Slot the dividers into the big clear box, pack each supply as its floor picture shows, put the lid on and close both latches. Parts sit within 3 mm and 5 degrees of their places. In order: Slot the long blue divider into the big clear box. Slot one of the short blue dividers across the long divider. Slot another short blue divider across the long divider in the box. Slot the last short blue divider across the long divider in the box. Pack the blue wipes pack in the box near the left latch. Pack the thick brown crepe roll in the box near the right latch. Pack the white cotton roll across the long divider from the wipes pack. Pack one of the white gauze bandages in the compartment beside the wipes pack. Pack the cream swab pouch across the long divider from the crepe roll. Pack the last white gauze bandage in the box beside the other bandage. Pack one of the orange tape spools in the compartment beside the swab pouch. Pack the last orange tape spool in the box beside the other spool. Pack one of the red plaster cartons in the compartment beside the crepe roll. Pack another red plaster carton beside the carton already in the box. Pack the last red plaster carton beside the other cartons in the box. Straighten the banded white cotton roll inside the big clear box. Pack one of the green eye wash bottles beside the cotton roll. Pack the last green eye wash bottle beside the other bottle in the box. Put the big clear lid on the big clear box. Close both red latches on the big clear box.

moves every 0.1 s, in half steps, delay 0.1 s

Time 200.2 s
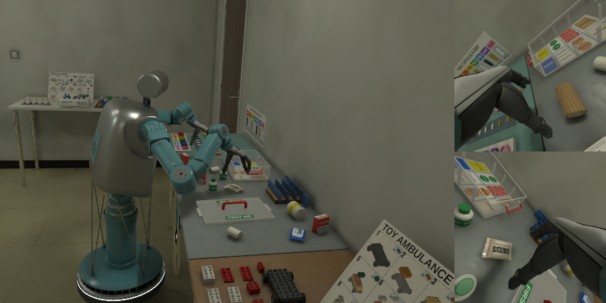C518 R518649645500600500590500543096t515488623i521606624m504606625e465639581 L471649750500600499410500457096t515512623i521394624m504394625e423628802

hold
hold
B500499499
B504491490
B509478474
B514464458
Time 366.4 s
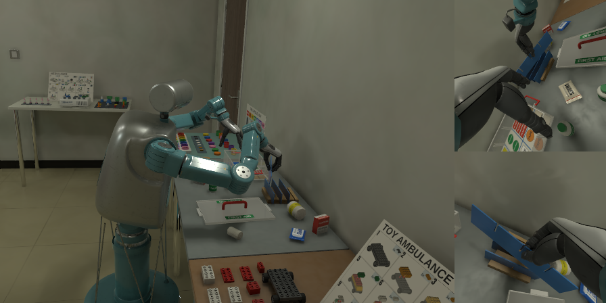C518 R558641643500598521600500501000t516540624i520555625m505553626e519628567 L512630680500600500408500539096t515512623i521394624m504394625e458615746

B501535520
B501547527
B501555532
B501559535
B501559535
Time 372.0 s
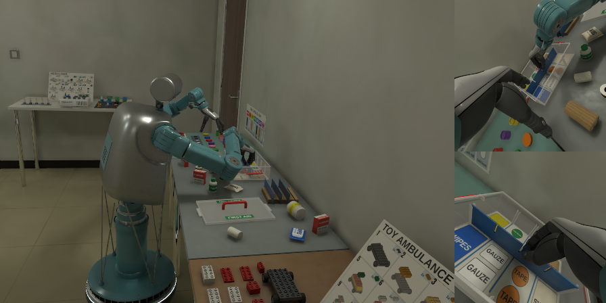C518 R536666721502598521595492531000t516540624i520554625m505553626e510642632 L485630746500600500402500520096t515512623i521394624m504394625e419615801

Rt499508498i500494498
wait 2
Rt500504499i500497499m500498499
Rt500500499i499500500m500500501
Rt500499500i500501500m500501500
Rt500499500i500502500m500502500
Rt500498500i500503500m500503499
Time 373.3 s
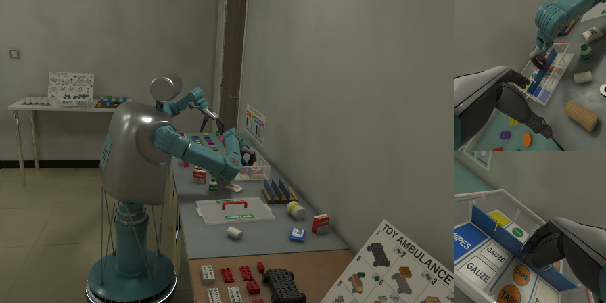C518 R536666721502598521595492531013t515533625i521560625m505561626e510642632 L485630746500600500402500520096t515512623i521394624m504394625e419615801

R500492500
R500476500
R500456500
R500438500e512464508
R500434500
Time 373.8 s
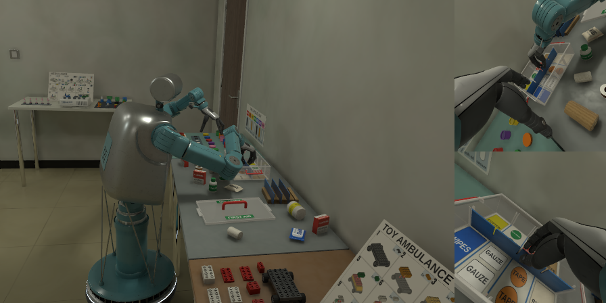C518 R536658720502598521595492531014t516532625i521561625m505562626e512638633 L485630746500600500402500520096t515512623i521394624m504394625e419615801

R500444500
R500468500
R502486501
hold
R500500500
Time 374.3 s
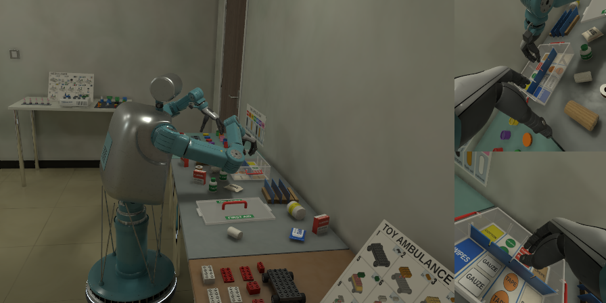C518 R536650721502598521595492531014t516532625i521561625m505562626e513633635 L485630746500600500402500520096t515512623i521394624m504394625e419615801

hold
R506500487t500499499i501502500m500501499
R520502467497502501500
R532504441496506501500t500499500
R544504420493508502500
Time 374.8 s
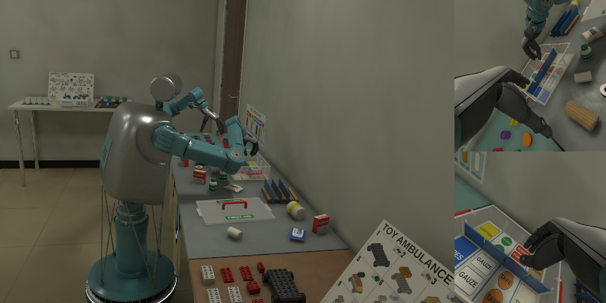C518 R540650714502598519595493529016t516531624i521563625m505562625e514634629 L485630747500600500402500520096t515512623i521394624m504394625e419615801

R552504408493508502500e508494427
R553504404493508502500e505490423
R553504404491508501500
R553506404491508501500
R555506405491508501500
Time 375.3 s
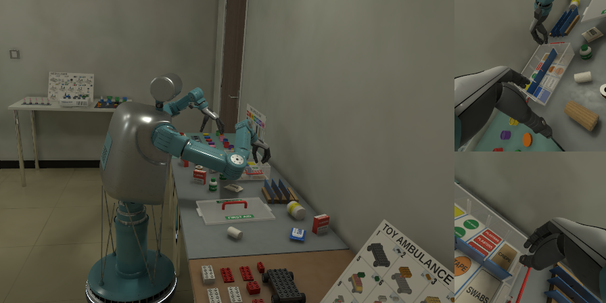C518 R555652686501599511597496522017t515531624i522563625m504563625e514632610 L485630747500600500402500520096t515512623i521394624m504394625e419615801

R553506404491508501500
R553504404491508501500
R553504404491508501500
R555504405491508501500e490482448
R552506408493508502500
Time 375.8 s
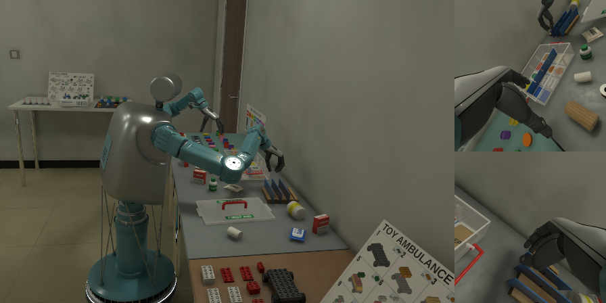C518 R570653660501600504599499515017t515531624i522563625m504563625e512630595 L485630747500600500402500520096t515512623i521394624m504394625e419615801

R544504420493508502500
R532502441
R520502465496502499500
hold
hold
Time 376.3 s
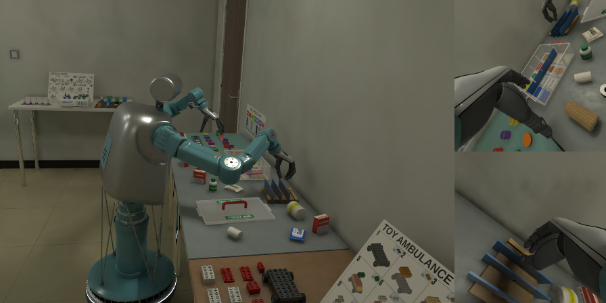C518 R576654649500600500599500512017t515531624i522563625m504563625e510628589 L485630746500600500402500520096t515512623i521394624m504394625e419615801

R499500502
hold
R500510500
R499528502
R499540502
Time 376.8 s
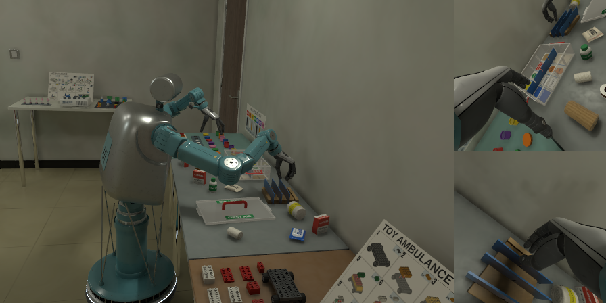C518 R576657649500600500599500512017t515531624i522563625m504563625e509629589 L485630746500600500402500520096t515512623i521394624m504394625e419615801

R501540503
R500534500
R500526500
R500518500
R500508500
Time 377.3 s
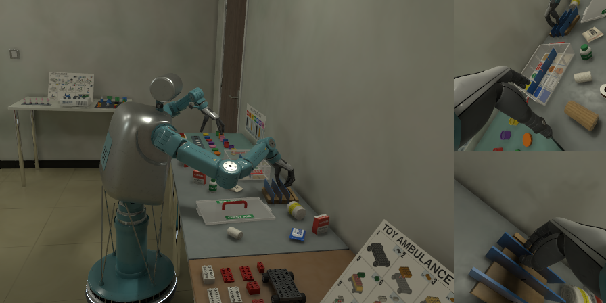C518 R576664649500600500599500512017t515531624i522563625m504563625e508632589 L485630746500600500402500520096t515512623i521394624m504394625e419615801

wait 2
R500500500
Rt500505500i500496500m500496500
hold
Rt500505500i500495500m500496500
Rt500505500i500495500m500496500
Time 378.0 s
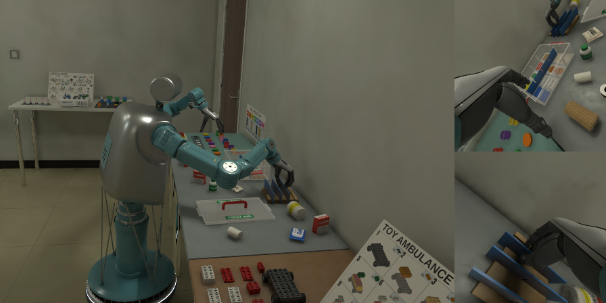C518 R576665649500600500599500512010t516535624i522560625m505559625e508632588 L485630746500600500402500520096t515512623i521394624m504394625e419615801

Rt499505500i500495500m500496500
Rt499505500i500495500m500496500
Rt500505500i500495500m500496500
Rt500500499i500499500m500496501
Rt501505498i499497498m500500499
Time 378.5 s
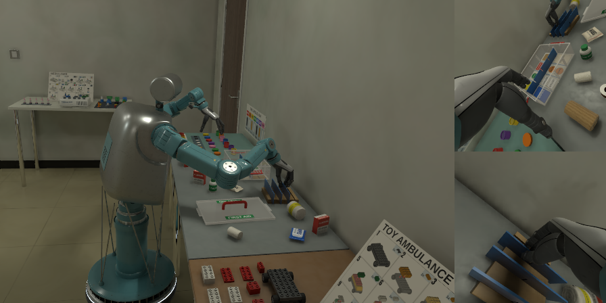C518 R576665649500600500599500512000t515539625i522554626m504554626e508632588 L485630746500600500402500520096t515512623i521394624m504394625e419615801

Rt501510497i499495498m500499499
Rt501512496i499495498m500499498
hold
R500492500i499493498
R500478500t501509497m500497498
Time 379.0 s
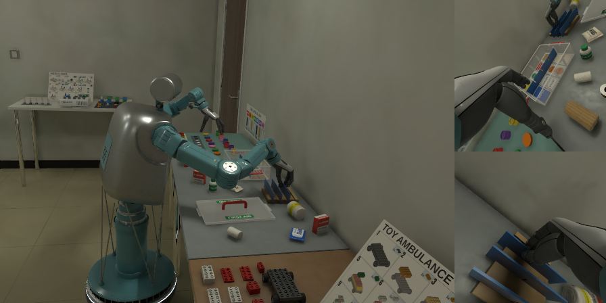C518 R576665649500600500599500512000t515541624i521554626m504555625e508632588 L485630746500600500402500520096t515512623i521394624m504394625e419615801

R499462504500496500500i500493497
R494452511500486500500
R485446525500476500500
R477446543500470500500e513474513
R468452559499464502500
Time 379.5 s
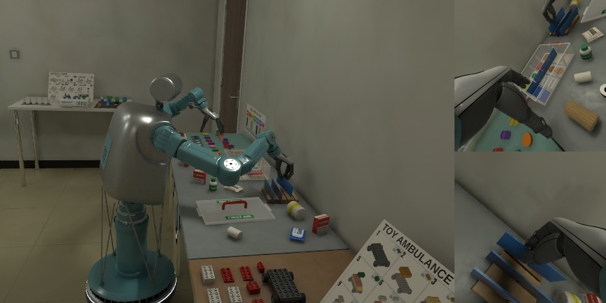C518 R573652654500600500596500527000t515541624i522554625m504555625e510628590 L485630746500600500402500520096t515512623i521394624m504394625e419615801

R463462566500462500500
R459470571500464500500
R459476573500464500500
R458480575500462500500
R460484575500462500500
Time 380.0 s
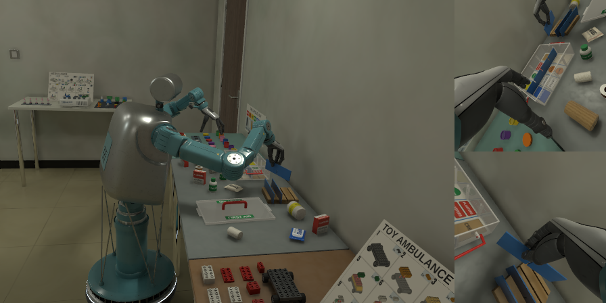C518 R562644673500600500581500558000t515541624i522554625m504555625e514625599 L485630747500600500402500520096t515512623i521394624m504394625e419615801

R458486575500464500500
R458488575502464501500
R458490575502464501500
R458492576499464502500
R458494576500462500500
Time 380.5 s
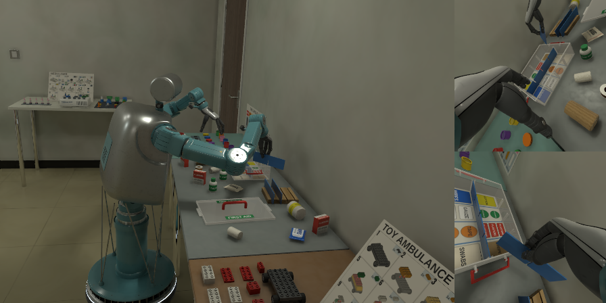C518 R552641691500600500560500580000t515541624i522554625m504555625e517625612 L485630746500600500402500520096t515512623i521394624m504394625e419615801

R458494576500462500500e504492552
R458496575500464500500e502488556
R458496575500464500500
R458498576502464501500
R458502576502464501500
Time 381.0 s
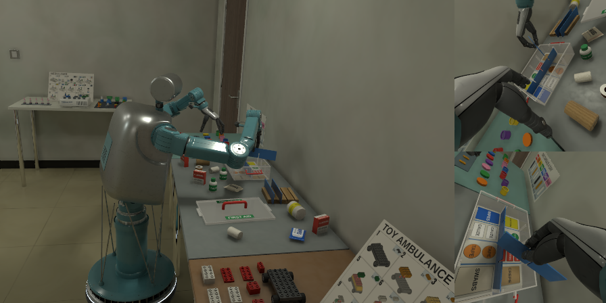C518 R540640713500600500526500596000t515541624i522554625m504555625e517623628 L485630746500600500402500520096t515512623i521394624m504394625e419615801

R458502575500464500500
R458502575500462500500
R458506575500462500500
R458510575500464500500
R463512566503468499500
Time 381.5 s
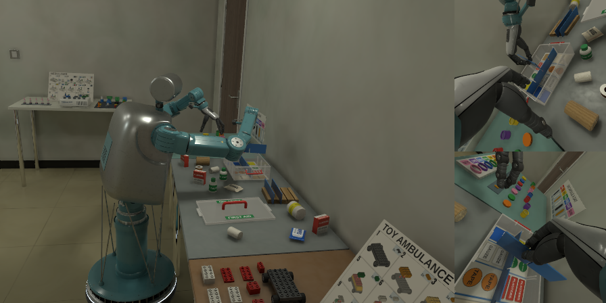C518 R529641731500600499495501600000t515541624i522554625m504555625e512620647 L485630746500600500402500520096t515512623i521394624m504394625e419615801

R473514548503476499500
R485512527500486500500
R494506511500494500500
hold
R500500500
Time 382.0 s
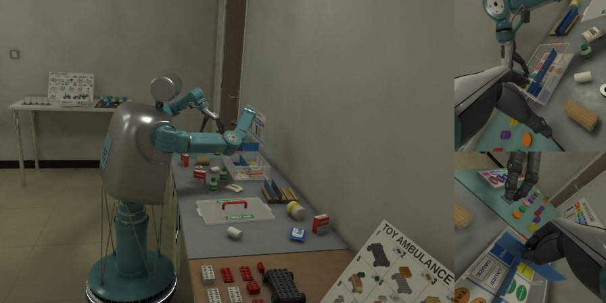C518 R524644740500600500480500598000t515541624i522554625m504555625e509619655 L485630746500600500402500520096t515512623i521394624m504394625e419615801

hold
R500506500503504499500
R499518497506508500500
R499528496506508500500
R501530496
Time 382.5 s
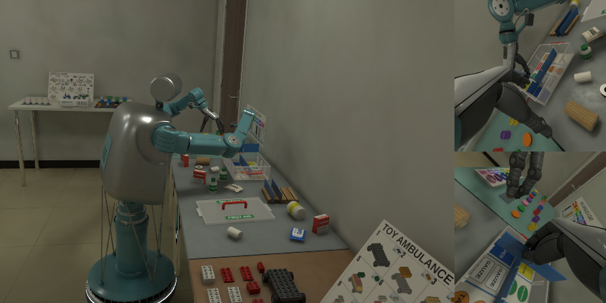C518 R524648740500600504484497599000t515541624i522554625m504555625e510623652 L485630746500600500402500520096t515512623i521394624m504394625e419615801

R500528500
R500526500
R500522500
R500518500
R500512500
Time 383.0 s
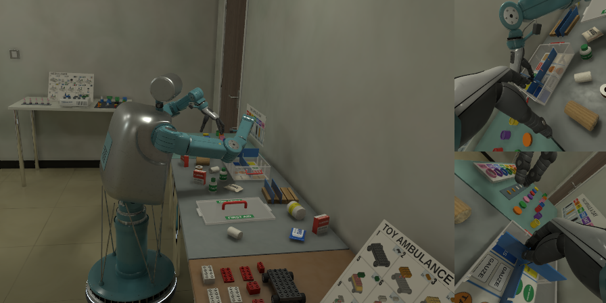C518 R524653740500600504484497599000t515541624i522554625m504555625e509627651 L485630746500600500402500520096t515512623i521394624m504394625e419615801

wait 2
R500500500
hold
R500508500
R501520498502502501500e503508491
R501530498
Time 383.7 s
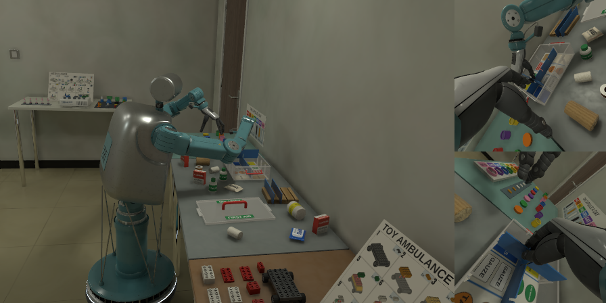C518 R524656740500600504485496599000t515541624i522554625m504555625e509628650 L485630747500600500402500520096t515512623i521394624m504394625e419615801

R501534498
R498532499
R500528500
R500524500
R499520502
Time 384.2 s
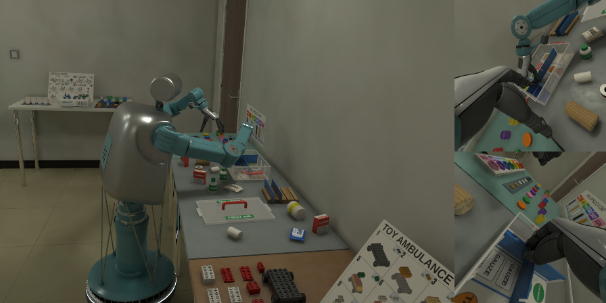C518 R524663740500600504485496599000t515541624i522554625m504555625e509633648 L485630746500600500402500520096t515512623i521394624m504394625e419615801

R500514500
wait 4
Rt500509497i499495498m500496498
hold
hold
Rt500505499i500497499m500498499
Rt501500500i501500500m501500500
Rt500499500i500501500m500501500
Rt500498500i500502500m500502500
Rt500498500i500502500m500502500
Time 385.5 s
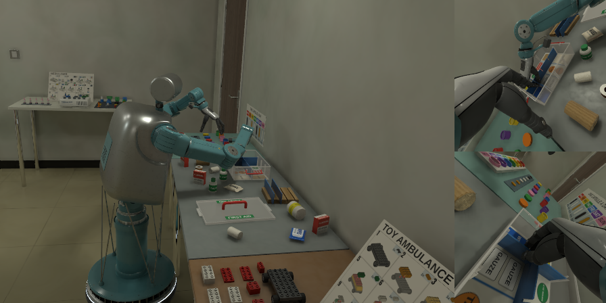C518 R524666740500600504485496599003t515539625i521556625m504557625e508634648 L485630746500600500402500520096t515512623i521394624m504394625e419615801

Rt500497500i500503500m500503500
Rt500494500i500505500m500504500
hold
hold
hold
R500492500
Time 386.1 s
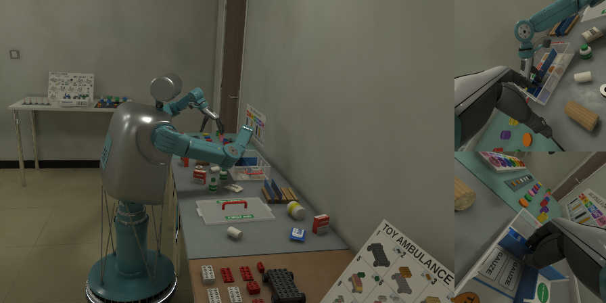C518 R524666740500600504485496599013t514533625i521561625m504561625e508634648 L485630746500600500402500520096t515512623i521394624m504394625e419615801

R500480500
R500460500
R500438500
R500434500
R500448500
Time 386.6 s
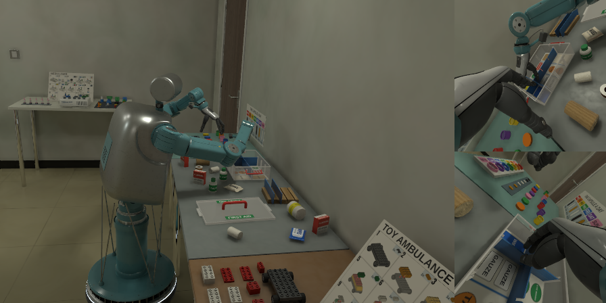C518 R524656740500600504485496599013t515532625i521561625m504561625e510628649 L485630746500600500402500520096t515512623i521394624m504394625e419615801

R500468500
R500486500
hold
hold
R500498500 L500498500
R498486499501498498500e492496506 L498486499e504500495
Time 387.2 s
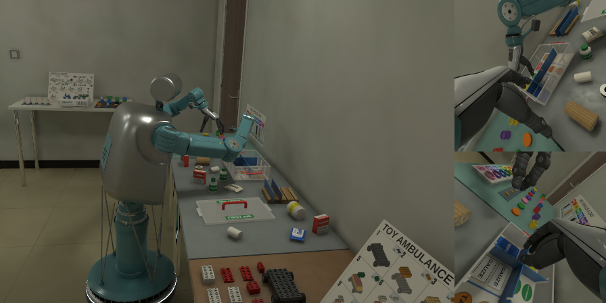C518 R524650740500600504485496599013t515532625i521561625m504561625e510626650 L485630746500600500402500520096t515512623i521394624m504394625e419615801

R498468499e479486512 L496470499501500498500e506494487
R498454499e471474518 L496456499e506486483
R498454499e468468519 L498454499e506480483
R500464500e469468517 L502462501e503480484
R502480501e472478516 L504478501499500502500e501488485
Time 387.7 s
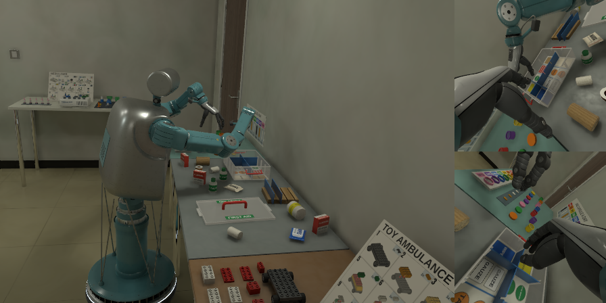C518 R524639740501600505484495599013t515532625i521561625m504561625e503619654 L484619746501600500402501520096t515512623i521394624m504394625e420611798

R502496501e481494513 L504494501e501500490
R502504501499502502500 Le503506497
hold
R502498501500500500500
hold
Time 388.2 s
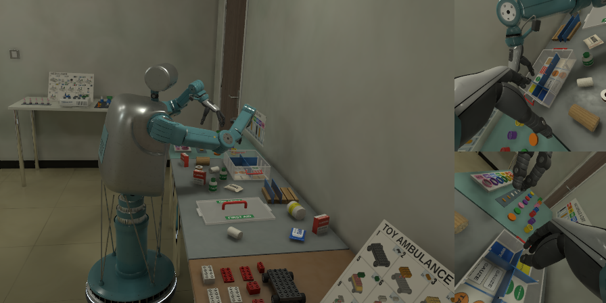C518 R524639740500600504485496599013t515532625i521561625m504561625e501618656 L485619747500600500402500520096t515512623i521394624m504394625e421611796

R503498491500504500500t501498500i500502500m500502500
R514504471500514500500e517510461
R523508449500526500500e525522439
R529510432500534500500e522532429
R533512427499536502500
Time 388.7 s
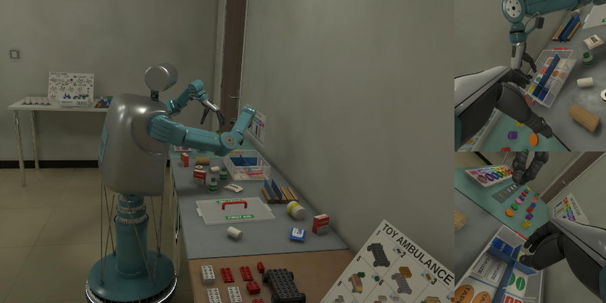C518 R528640732501600504498496600017t515531625i521563625m504563625e505623645 L485619746500600500402500520096t515512623i521394624m504394625e420611796

R536512425499538502500
R536512424497538501500
R536512424497538501500
R536510424500538500500
R536512424500538500500
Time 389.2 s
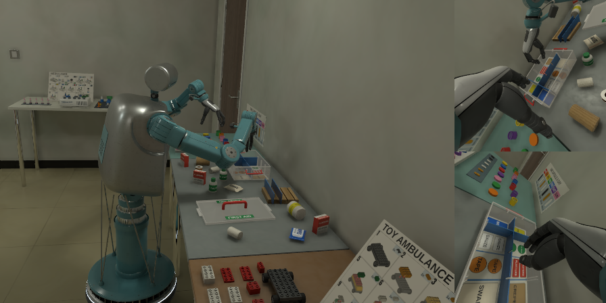C518 R537643712501600503533496595017t515530625i522563625m504563625e506630627 L485619746500600500402500520096t515512623i521394624m504394625e420611796

R536512424499538502500
R536512425497538501500
R536510425497538501500
R536512424499538502500
R536512424500538500500
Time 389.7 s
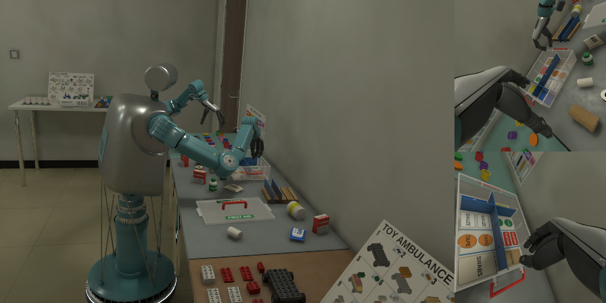C518 R547646692501600503563497577017t515530625i521563625m504563625e505634613 L485619746500600500402500520096t515512623i521394624m504394625e420611796

R536510424498538499500
R534512425497538501500
R534512425499538502500
R536512424500538500500
R536510424498538499500
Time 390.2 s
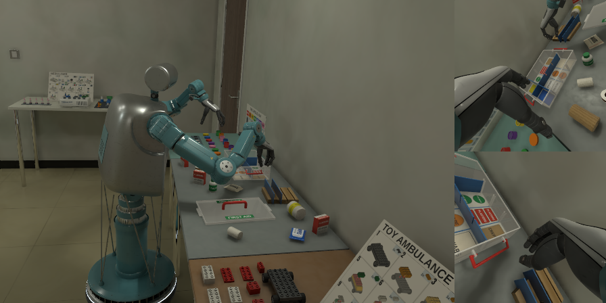C518 R557649671501600502586498550017t515530625i521563625m504563625e502636601 L485619746500600500402500520096t515512623i521394624m504394625e420611796

R536510424497538501500
R536512425497538501500
R534512431500536500500e495494471
R527510444500528500500
R518506460498520499500
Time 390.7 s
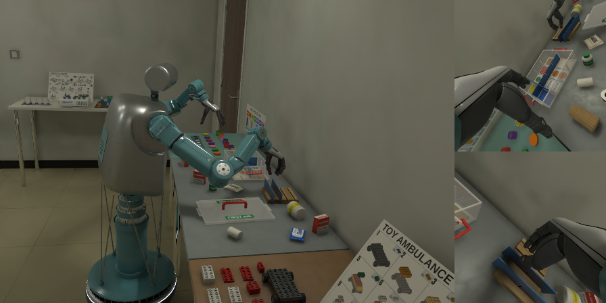C518 R566652652501600501598499519017t515530625i521563625m504563625e501635594 L485619746500600500402500520096t515512623i521394624m504394625e421611796

R509502480
hold
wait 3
R499500502
hold
R499500502
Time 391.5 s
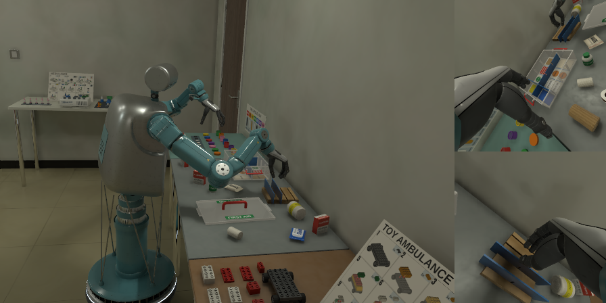C518 R567653648501600500599499513017t515530625i521563625m504563625e500635593 L485619746500600500402500520096t515512623i521394624m504394625e421611796

hold
hold
R496520499501502503500
R494538498
R496546499
R500542500
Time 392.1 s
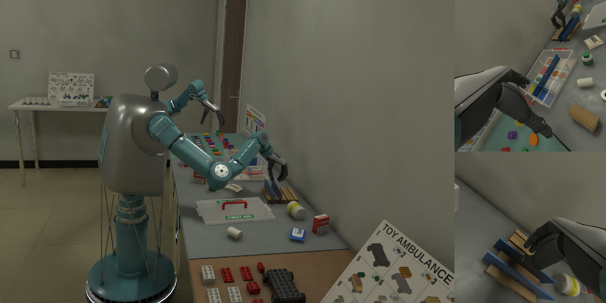C518 R567660648500600500599500512017t515530625i521563625m504563625e498637592 L485619746500600500402500520096t515512623i521394624m504394625e421611796

R500534500
R500526500
hold
R500504500
hold
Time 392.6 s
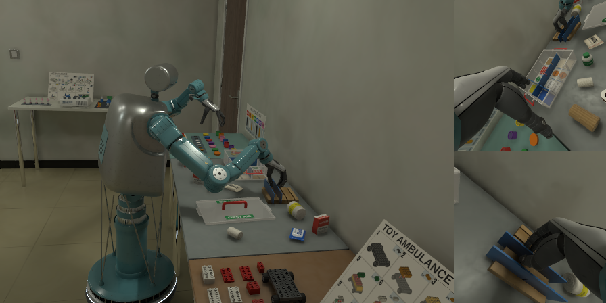C518 R567665648500600501599500512017t515530625i521563625m504563625e497639592 L485619746500600500402500520096t515512623i521394624m504394625e421611796

hold
hold
hold
R501500498
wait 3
Rt500506500i500495500m500496500
hold
Rt500506500i500495500m500496500
Rt500506500i500495500m500496500
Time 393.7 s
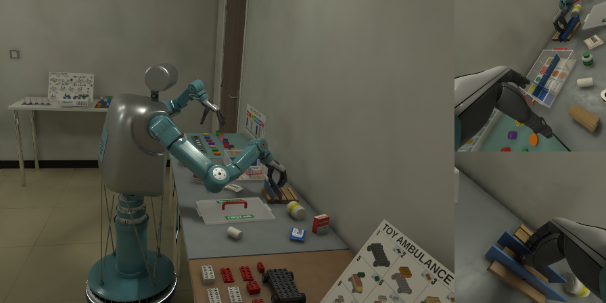C518 R567665648500600500599500512009t515535625i522559625m504560625e497639592 L485619746500600500402500520096t515512623i521394624m504394625e421611796

Rt500505500i500495500m500496500
Rt500505500i500495500m500496500
Rm500496501
Rt500501499i499500499m500496500
Rt500504499i499497499m500500499
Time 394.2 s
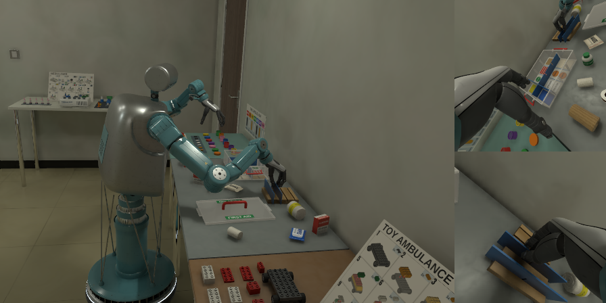C518 R567664648500600501599500512000t515539625i522554626m504555626e497639592 L485619746500600500402500520096t515512623i521394624m504394625e421611796

Rt500509497i499495498m500500498
Rt501513496i500492498m500499499
Rt501511496m500497499
R500492500
R500478500i499492497
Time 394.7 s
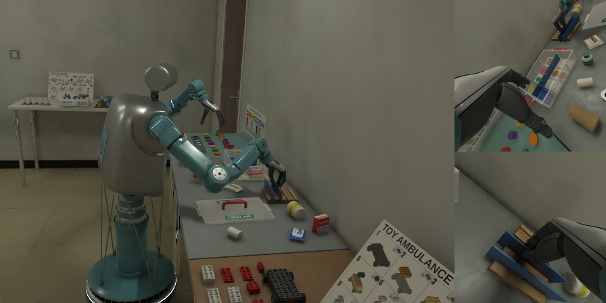C518 R567665648500600500599500512000t515541625i522554626m504555625e497639592 L485619746500600500402500520096t515512623i521394624m504394625e421611796

R499464502500494500500
R496454507500484500500
R490448518500474500500
R483450532500468500500
R478456546500466500500
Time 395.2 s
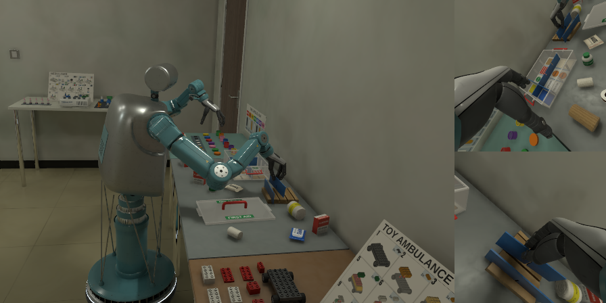C518 R565654650500600500597500525000t515540625i522553626m504555625e500635592 L485619746500600500402500520096t515512623i521394624m504394625e421611796

R474466552500464500500
R470474558499464502500
R470480559499464502500
R470484559500464500500
R470486559500464500500
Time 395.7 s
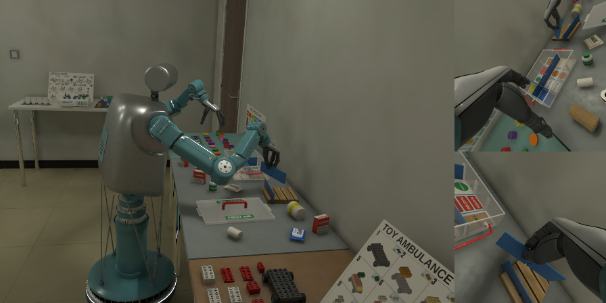C518 R557646666500600500581500558000t515540625i522553626m504555625e503633599 L485619746500600500402500520096t515512623i521394624m504394625e421611796

R469488561500462500500
R469492561502464501500
R469492561502464501500
R466494563500464500500
R469496561500464500500
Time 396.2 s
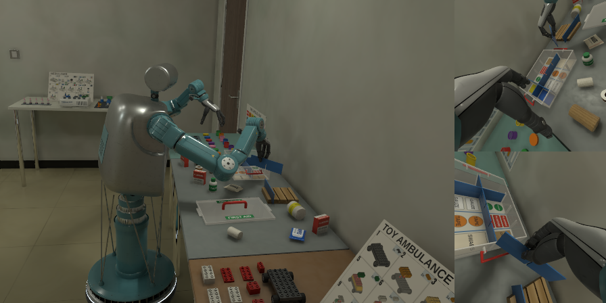C518 R549643681500600500560500580000t515540625i522553626m504555625e506632608 L485619746500600500402500520096t515512623i521394624m504394625e421611796

R469496561500464500500
R469498561500464500500
R468498563502464501500
R468500563502464501500
R469500561500464500500
